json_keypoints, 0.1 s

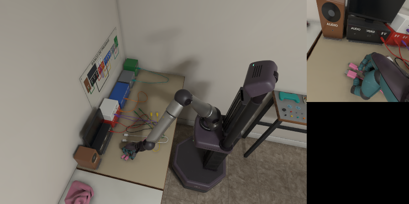R 574 351 6, 17 33 -93, 91 -41 2, 12, tips 17 28 107, 17 67 107, 7 43 74, -10 40 66, -21 39 59. Base. Camera 285 800 1220, 15 -61 -78, -97 -23 0
{"arm": {"points": [553.1, 310.5, 117.6, 559.1, 357.2, 6.0, 588.4, 344.0, 6.7], "thumb": [17.5, 27.7, 106.7], "index": [17.3, 66.5, 107.4], "middle": [6.5, 43.2, 73.8], "ring": [-9.6, 40.5, 65.7], "little": [-21.5, 39.3, 59.4]}, "base": [0.0, 0.0, 0.000]}

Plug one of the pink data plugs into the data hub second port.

{"arm": {"points": [555.8, 321.5, 109.9, 561.8, 368.1, -1.7, 591.3, 354.8, -1.0], "thumb": [17.4, 27.1, 106.8], "index": [17.1, 66.1, 107.4], "middle": [6.5, 43.3, 73.9], "ring": [-9.6, 39.7, 65.2], "little": [-20.5, 38.5, 59.3]}, "base": [0.1, 0.1, 0.000]}
